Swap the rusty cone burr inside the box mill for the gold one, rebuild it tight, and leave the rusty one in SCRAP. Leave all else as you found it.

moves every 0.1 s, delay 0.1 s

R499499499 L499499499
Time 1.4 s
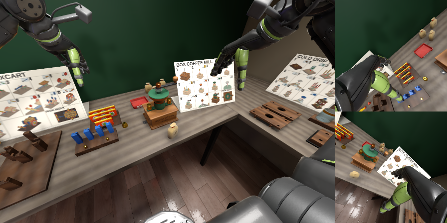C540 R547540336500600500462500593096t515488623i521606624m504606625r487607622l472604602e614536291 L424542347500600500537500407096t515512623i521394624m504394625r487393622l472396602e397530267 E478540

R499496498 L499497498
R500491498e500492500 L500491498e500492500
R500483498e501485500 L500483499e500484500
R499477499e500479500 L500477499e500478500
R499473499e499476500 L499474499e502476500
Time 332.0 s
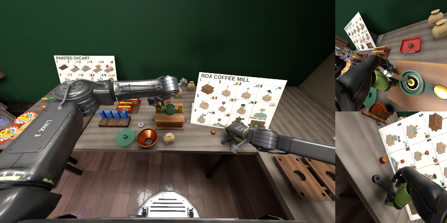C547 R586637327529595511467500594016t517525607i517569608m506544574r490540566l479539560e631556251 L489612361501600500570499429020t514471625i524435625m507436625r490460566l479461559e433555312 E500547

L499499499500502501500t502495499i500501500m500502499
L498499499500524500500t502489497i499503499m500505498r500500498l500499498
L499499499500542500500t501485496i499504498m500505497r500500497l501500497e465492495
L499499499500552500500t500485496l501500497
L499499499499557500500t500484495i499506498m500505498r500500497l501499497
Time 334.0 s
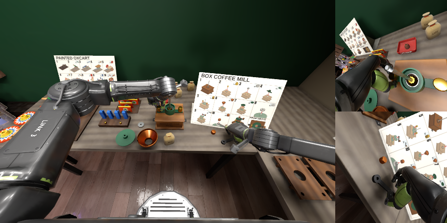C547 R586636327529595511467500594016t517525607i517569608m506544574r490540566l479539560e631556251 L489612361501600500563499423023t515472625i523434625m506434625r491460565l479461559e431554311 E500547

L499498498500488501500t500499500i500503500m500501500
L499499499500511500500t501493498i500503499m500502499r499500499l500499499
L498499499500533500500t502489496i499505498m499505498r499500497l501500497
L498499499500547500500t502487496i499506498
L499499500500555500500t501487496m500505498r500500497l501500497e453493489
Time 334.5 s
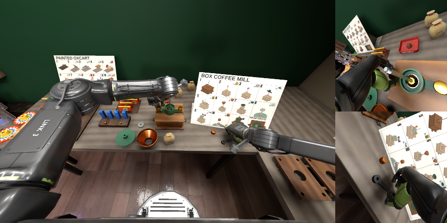C547 R586636327529595511467500594016t517525607i517569608m506544574r490540566l479539560e631556251 L489612360500600499553500415017t516469624i523436625m506437625r490459564l479461558e432554311 E500547

L499499500500557499500t500486496i499507498m500505498r500500497l501500497
L499499499500556499500t500484495m500506498
L499499499500553499500t499484495i499507498r500500497l500500498e469497487
L499499500500546499500l500500498
L499499500500536499500t499489497i499505499m500505498
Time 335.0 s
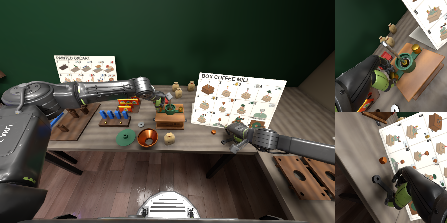C547 R587637327529595511467499594016t517525607i517569608m506544574r490540566l479539560e631557251 L489613360499600499456499410016t516468624i523437625m506437625r490460560l479461554e411553305 E500547

L499498500500517499500t500497499i500501499m500501499r500500501l501500500
L500499500500496499500t500501500i500499500m500498500l501500501
L500499499500476500500t500503500i500496500m500496500
L499499499500462500500t500503500i500496500m500496500l500500501
L500499499501452500500m500497500
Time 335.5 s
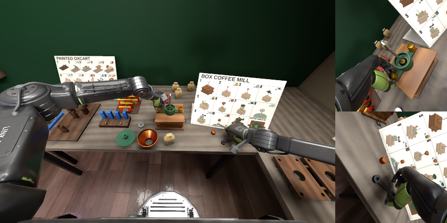C547 R587637327529595511467500594016t517525607i517569608m506544574r490540566l479539560e631556252 L489613360500600499457499410022t516471624i524434625m505435625r490460561l479461554e409553304 E500547

L500499499501445500500
Re501500501 L500498500500441501500t500501500r500500502l500500502e547500516
L499499500500441501500t499497500i500502500m501502500r500500505l500500505
L500498498500447501500t499496500i500503500m501504500r500500505
L499499498500456501500t499500500m501504501e541505506
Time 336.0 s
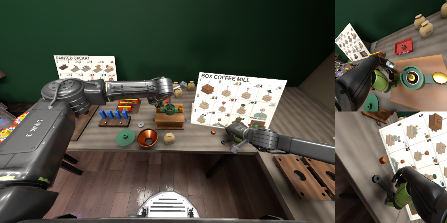C547 R586637327529595511467500594016t517525607i517569608m506544574r490540566l479539560e631556252 L489612361501600500555499417024t515472624i524433625m506434625r490460564l479461558e428553311 E500547

L498500498500472501500i500503501m500504501
L499499498500489501500i500503500m500499500
Li500504500
Lt501495499i500502499m500504499
Lt501488497i499504498m500508498r500500497l500500498
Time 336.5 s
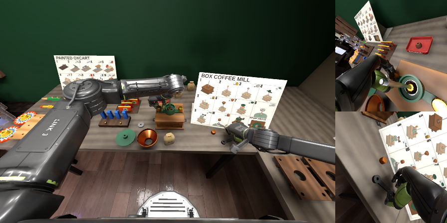C547 R586636327529595511467500594016t517525607i517569608m506544574r490540566l479539560e631556251 L489612361500600500580500440022t515473624i524437626m506435625r490460566l479461560e439555312 E500547

L500499499500501500500t502483495i499507497m499510497l501500497
L500499499500504500500t501490498i499505499m499506498r500500497
L499499499500512500500t501491498i499505499r500500497l501499497
L499499499500528499500r500500497
L499499499500543499500r500500497l500500498e461492494
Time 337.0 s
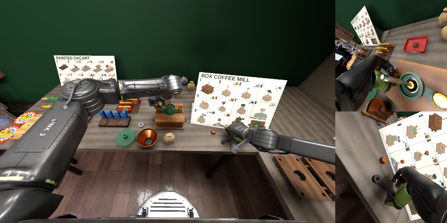C547 R586636327529595511467500594016t517525607i517569608m506544574r490540566l479539560e631556251 L489612361499600499570500429016t516469624i524437625m505438625r490460562l479460556e437555312 E500547

L499499499500553499500r500500497l500500498
L499499499500557500500
L499500499500556500500t500490497r500499497l500499498e459498486
L499500499499553499500t499487496i499506498m501507497l500499498e466494486
L499499499499548499500t499486496i499507498
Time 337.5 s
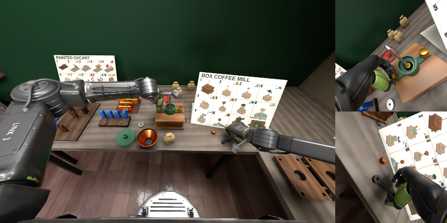C547 R587636327529595511467500594016t517525607i517569608m506544574r490540566l479539560e631556251 L489612361499600499478499402016t516469624i524437625m505438625r490460558l479460553e415552307 E500547

L500499499500540499500t500488496i499506498m500507497r500499499
L500499499500522499500t500495499i499502500m500503499
L500499499500502499500t501501500i500499500m499499500r500500501l500500501
L499499499500482500500t501503500i500497500m500497500
L499500499500466500500t501504500i500495500m500496500
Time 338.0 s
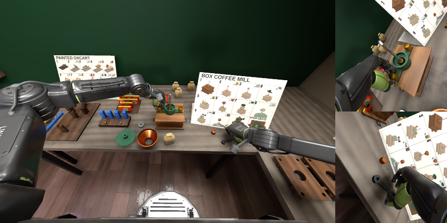C547 R587636327529595511467500594016t517525607i517569608m506544574r490540566l479539560e631556251 L489612361500600499442499419019t515471624i524436625m506437625r491459557l478459552e408552303 E500547

L500499499500454500500m500497500
L499499499501446500500i500498500m500497500
L499498500501442501500t500501500m500497500r500501504l501502503e545501516
L499499500500441501500t499501500i500499500l501501504
L500499499500445501500t499496500i500504500m501505500r499500507l501501506e551505511
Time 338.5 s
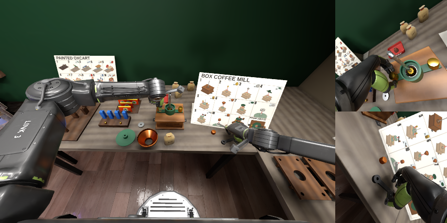C547 R587637327529595511467500594016t517525607i517569608m506544574r490540566l479539560e631556252 L489612361501600499531499405027t516474624i524432625m506432625r491460560l479460554e421552309 E500547

L499499498500452501500m501505500
L499498498500469501500i500504500m500505500
L499499498500491501500t500497500i500504500m500501500l500500501
L498499499500514501500t500497500i500504500
L498499499500535500500t500501500i499500500m500502499e470491496
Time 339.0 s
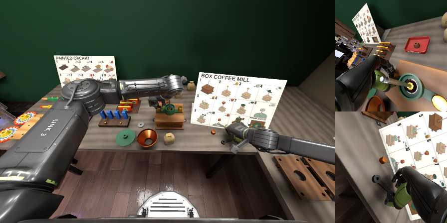C547 R586637327529595511467500594016t517525607i517569608m506544574r490540566l479539560e631556251 L489612360500600500575500434019t515470624i524436625m506435626r490459566l479461560e438555312 E500547

L498499499500548500500t500495498i499502499m500505498r500500499l500500499
L498499499500555500500t500487496i499505498m500507497r500500497l500500497
L499499499499557499500t501482495i499508498m500507498l501500497e454497486
L500499499499556499500t501484495r500500497
L500499499500552499500i499509497r500500497l501499498e470495487
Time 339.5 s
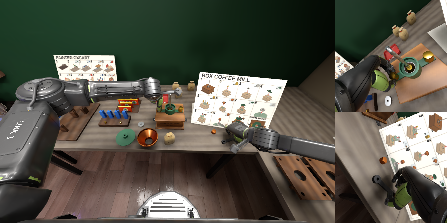C547 R586636327529595511467500594016t517525607i517569608m506544574r490540566l479539560e631556251 L489612361499600499491499400016t516469624i523436625m507438625r490460563l479461557e418551308 E500547

L500499499501546499500l501500498
L500499499501535499500t500490497i499506498m500504498l500500499
L500499499500514499500t500498500i500501500m500501500r500500501l500500501
L500499499500493499500t501501500i500498500m500498500l500500502
L500499498500475500500t501503500i500496500m500496500
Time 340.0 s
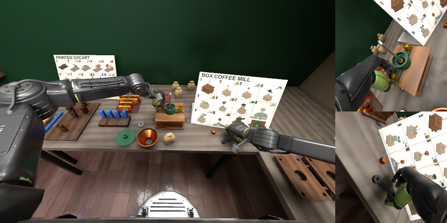C547 R587636327529595511467500594016t517525607i517569608m506544574r490540566l479539560e631556251 L489612361500600500439500421018t515470624i524436625m507438625r490460561l479460556e408551303 E500547

L499499499500461500500t501503500i500495500m500496500
L499499500500451500500m500497500
L499498500501444501500t500501500m500497500
L499498500501441501500t500501500m500498500r500500501
L499498500501441501500t500496500i500505500m500505500r500500504l500501503e553504514
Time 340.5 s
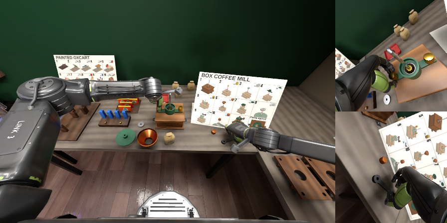C547 R587636327529595511467500594016t517525607i517569608m506544574r490540566l479539560e631556251 L489612360500600499517499401026t515473624i524431625m507432625r490460562l479460557e418551308 E500547

L499498499501447501500m500505500
L499498499501456501500i500505500m500505500l500500502
Lt499497500i500505500m499500500
L498499498500499501500t500499500i500501500m500502500
L498499499500522501500t501492498i499504499m500505498r500500498l501500498e483493498
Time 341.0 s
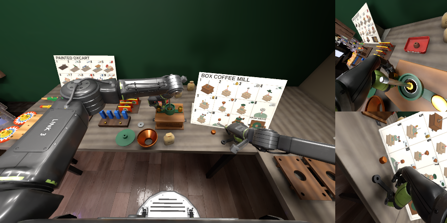C547 R586636327529595511467500594016t517525607i517569608m506544574r490540566l479539560e631556251 L489612360501600499577499436019t515470624i524436626m506435626r490460566l478461560e438554312 E500547

L498499499500541500500t502489497i499506498m500507498r500500497
L498498499500552499500m500505498l501500497e454493491
L499498499500556499500t500489497i499506498r500500497
L499498499500555500500t499488496i499507498m500505498r500500497l501500497e458498486
L500499499500553500500t499486495e465494486
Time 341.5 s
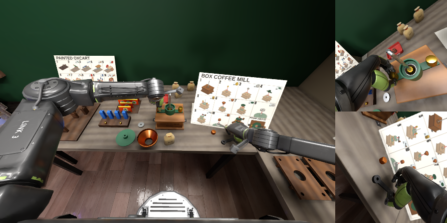C547 R586636327529595511467500594016t517525607i517569608m506544574r490540566l479539560e631556252 L489613360499600499503499400016t517469624i524437625m506437625r490460562l479461556e420552308 E500547

L500498499500548499500i498508497m500506497r500500497l500500498
L499498500500542498500l500500498
L499498500500528498500t500493498i499504499m500504499r500500499l500500499e490501495
L500498499501509499500t501500500i501500500m500500501r500500501l500500501
L500498499501488500500t500502500i501497500m500498500e502501501
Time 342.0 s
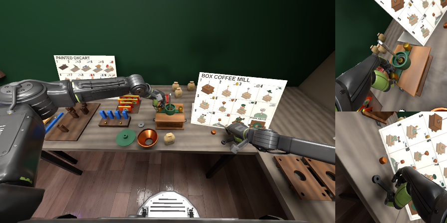C547 R587637327529595511467500594016t517525607i517569608m506544574r490540566l479539560e631556251 L489613360500600499437499422017t516469624i524437625m506437625r490460559l479461554e408551303 E500547

L500498499500469500500t500503500i500495500m500495500
L500499499500457500500t500503500r500500501
L499498500500449500500
L499499500500443501500i500499500m500498500r500500502l501500501e543500516
L499499500501440501500t500502500l500500502
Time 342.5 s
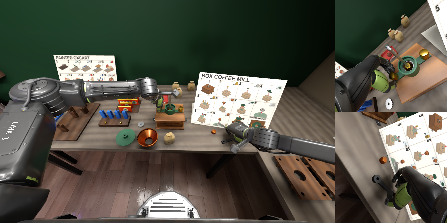C547 R587636327529595511467500594016t517525607i517569608m506544574r490540566l479539560e631556251 L489612361501600499502499400026t516473624i524432625m506432625r490460561l479461555e415551307 E500547

L499499499501442501500t499496500i500505500m500505500r500500505l500500504e551503512
L499499498501449501500t499496500m500505500l500500504
L499498498500461502500m500505500
L498498498500479501500t500497501i500505500m500501500
Lt500501500i499501500
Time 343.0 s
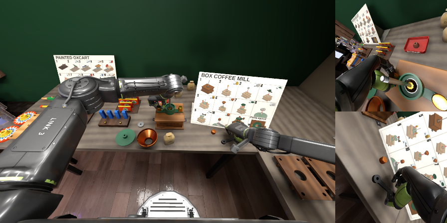C547 R586636327529595511467500594016t517525607i517569608m506544574r490540566l479539560e631556251 L489612360500600499578499438019t515470624i524436625m506435626r490460566l479461560e438553312 E500547

Lt501495498i499503499m500504498r500500499l500500499
Lt501489496i498505498m500506497r500500497l500500497
L499499499500501500500t501485495i499508497m500508497l501500497
L499499499500505500500t501486496m500506498r500500497
L499499499500513500500r500500497l501499497
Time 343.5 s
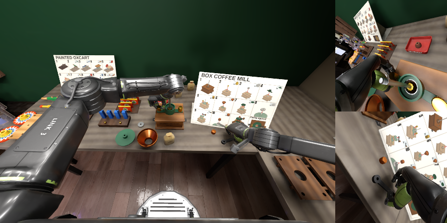C547 R586636327529595511467500594016t517525607i517569608m506544574r490540566l479539560e631556251 L489612360500600499579500438016t515469623i524437625m506438624r490460563l479461557e439553312 E500547

L499499500500529500500r500500497
L499499500500545500500r500500497e462491494
L499499500500554499500t501488497i498506499m500505499r500500497l500500498
L499499499500557499500t501487496i498507498m500505498l500500498e453497487
L499499499500557499500t501485496m500506498r500499498l500500498
